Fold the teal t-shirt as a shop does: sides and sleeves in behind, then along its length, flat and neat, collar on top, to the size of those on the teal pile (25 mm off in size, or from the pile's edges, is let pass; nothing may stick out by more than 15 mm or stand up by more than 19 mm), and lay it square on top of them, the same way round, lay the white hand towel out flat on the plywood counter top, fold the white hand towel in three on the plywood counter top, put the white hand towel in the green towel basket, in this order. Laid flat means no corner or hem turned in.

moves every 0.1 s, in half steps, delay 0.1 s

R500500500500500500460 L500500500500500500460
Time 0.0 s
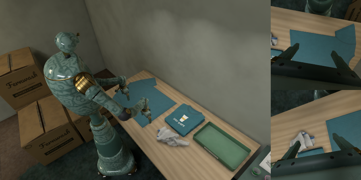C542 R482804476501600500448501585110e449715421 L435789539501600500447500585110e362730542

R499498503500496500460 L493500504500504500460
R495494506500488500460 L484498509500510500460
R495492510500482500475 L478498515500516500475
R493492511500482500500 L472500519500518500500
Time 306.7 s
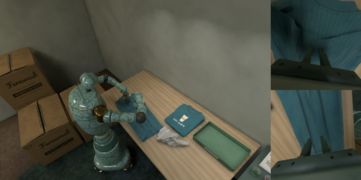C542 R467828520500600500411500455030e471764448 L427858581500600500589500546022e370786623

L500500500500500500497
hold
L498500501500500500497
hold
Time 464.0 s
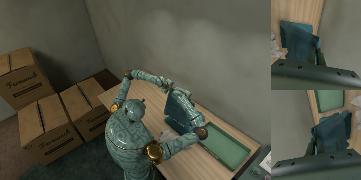C542 R573752470552578536436563456007e568744391 L546752507552578536564437544006e457714526

R527500525505498490500 L526500523505500490500
R529500527507500489500e496532520 L527500527508500491500
R532500528507500489500e494536523 L530500528507500489500
R534500529507500489500 L532500528507500489500
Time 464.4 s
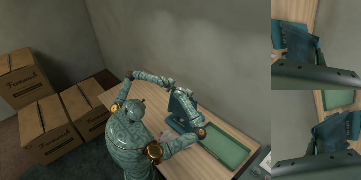C542 R580753476557572539441569458007e568751396 L552752513557572539559431541006e458718527

R535502531509500489500 L534502529509500489500
R537502532509500487500 L537502531509500489500
R540500534509500487500 L537502531509500487500
R542500533510500486500 L539500532509500487500
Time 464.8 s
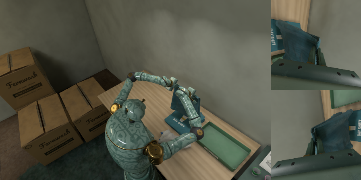C542 R589753483563565543447576462007e566756400 L561753520563565543553424537006e462723528

R542502533510498486500 L539502532509498487500
R542504533509498487500 L541502531509500487500
R544502534509500489500 L544502533509500487500
R544502534511500488500 L544504534509500489500
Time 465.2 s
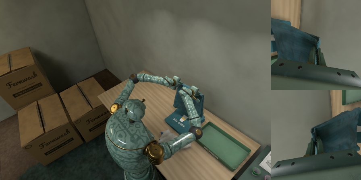C542 R599754491568557547454582467007e565758402 L570754528568556547546417532006e466728528

R544504534510500486500 L544506534509500489500
R546506534509500487500 L545506532509500487500
R545506532509498489500 L543508531509500487500e522518491
R544508533509498489500 L543508531509500489500
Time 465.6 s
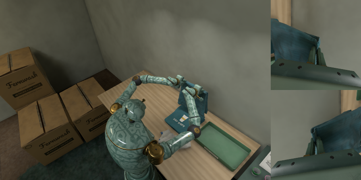C542 R609756499572548550461588472007e563759405 L581756535572548551539412527006e471733526

R543508531509500487500 L543508531507500489500
R543508531509500489500 L543510531507502489500
R540508529507500489500 L542508529507502487500
R538508528507500489500 L539508526507500489500
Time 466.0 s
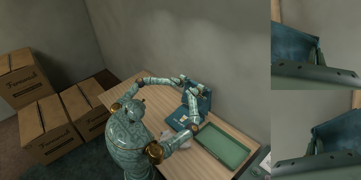C542 R619759506576539552468592477007e560759410 L591758542576539552532408523006e477738523

R537506524508500491500 L536508522507500489500
R534506523508500491500 L534508523506500492500
R532506522508500491500 L532508522506500492500
R529506520506500492500 L531506520506500492500
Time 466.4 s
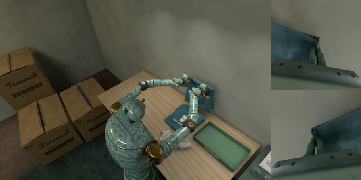C542 R627761511578532554474595481007e556757416 L599760548578532554527405518006e484743518

R527504519505500494500 L528506516504500492500
R523500514505500494500 L523504514504500492500
R513498507 L511502507
L503498501
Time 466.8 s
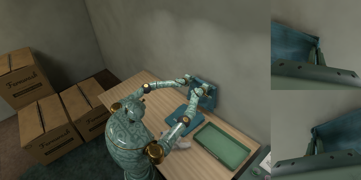C542 R632763514579528555477596483007e548754424 L604762551579528555522404516006e488747513

R497496499502500499500
hold
R500498500
hold
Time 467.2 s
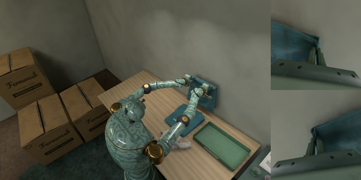C542 R632762514579528555477596484007e548753424 L604762551579528555522404516006e489747513

hold
hold
hold
hold
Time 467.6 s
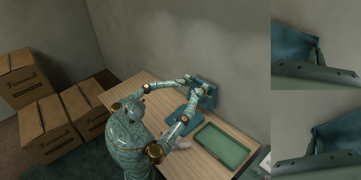C542 R632762514579528555477596484007e548753425 L604762551579528555522404516006e489747513

R499496496
L497498499
R499498498
hold
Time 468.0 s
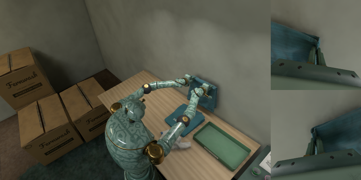C542 R632762514579528555477596484007e549754424 L604762551579528555522404516006e488747513

hold
hold
hold
hold
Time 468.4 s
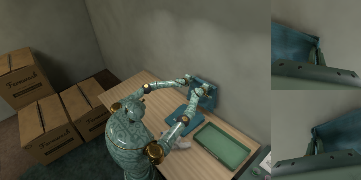C542 R632762514579528555477596484007e549754424 L604762551579528555522404516006e488747513

hold
hold
hold
hold
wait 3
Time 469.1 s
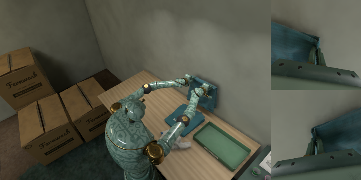C542 R632762514579528555477596484007e549754424 L604762551579528555522404516006e488747513

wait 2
R494506502 L497506503500500500500
R494514506500500500500 L494516506501500502500
R494520506 L492520507499500503500
R490520507499500503500 L492520507
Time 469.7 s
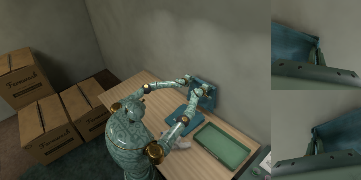C542 R632765515579528555477596484007e547755425 L603765552579528555524404516006e488748514

R490522503 L491522505499500503500
R490522503499500503500 L490522503499500503500
R491524499 L491524499499500503500
R488524495499500503500 L490526495499500503500e492502509
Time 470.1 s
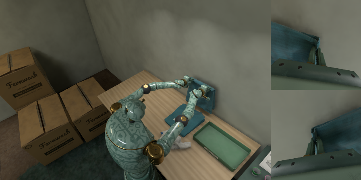C542 R630770516578530555475595483007e547757425 L602770553578531554525405517006e487750516

R486526490 L484526490499500503500
R481526485499500503500 L479524486499500503500
R474526483 L474526483499500503500
R471526482499500503500 L474528483499500503500
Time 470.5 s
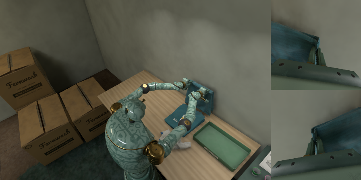C542 R626776514578533554473595482007e554765417 L598776551577533554527406518006e483751520

R473528481 L473528481
R473528481499500503500e518524469 L473528481497500503500
R473530481497500503500 L471530482
R473528479 L471530480499500503500
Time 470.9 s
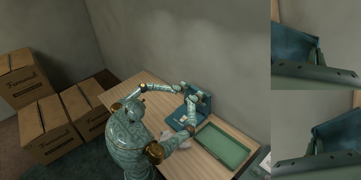C542 R620783510577535554471594480007e558771411 L592783547577535554529406520006e478753525

R470530478499500503500 L470530478499500503500
R470528478499500503500 L470528478497500503500
R468530477499500503500 L468530477
R468530477497500503500 L467530475499500503500e483508514
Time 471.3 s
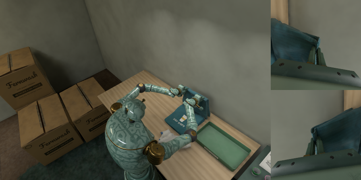C542 R614790505576537553470593479007e560778404 L586790542576538553531407522006e474756528

R468530477497500503500 L467530475499500503500e485504511
R467530475499500503500 L467530475497500503500
R466532473499500503500 L467532475497500505500
R467534475497500503500 L467534475497500505500
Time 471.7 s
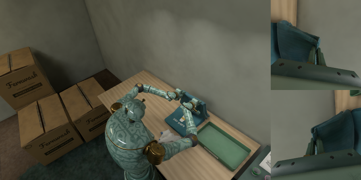C542 R606797500575540553468592477007e560784398 L578797537575540552533408523006e470758531

R468532477497500505500 L465532475
R465532475 L465532475497500503500
R465532475497500503500 L465534475497500503500
R466534473497500503500e497520478 L465534475497500505500
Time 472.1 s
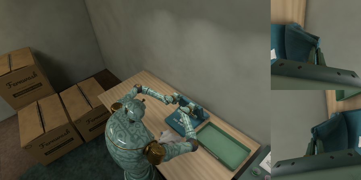C542 R599805494574542552465591476007e559791393 L571804531574543551535410525006e467762533

R465534475497500503500 L466534473
R465532475497500503500 L466532473499500503500
R467532475497500505500 L465532475497500505500e491512505
R467532475497500505500 L466530477497500505500e491506505
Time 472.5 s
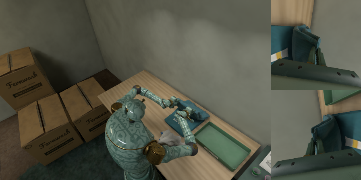C542 R591812489573546551463589474007e558796389 L563812526573546551538411526006e464766534

R467530475497500505500 L467530475495500506500
R467528475495500506500 L467530475495498506500
R468528477495500506500 L468528477495498506500
R470528476495500506500 L468526477495500506500
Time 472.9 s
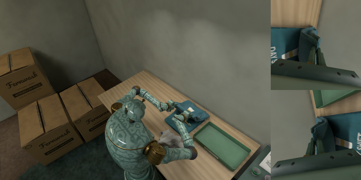C542 R584819483571550550459587471007e556800384 L556819520571550550541414529006e462769534

R470528476495500506500 L468526477497500505500
R470526476495502506500 L470526478497500505500
R470526478497502505500e494512487 L472526477495500506500
R471526480497500505500e496510487 L472524477495500506500
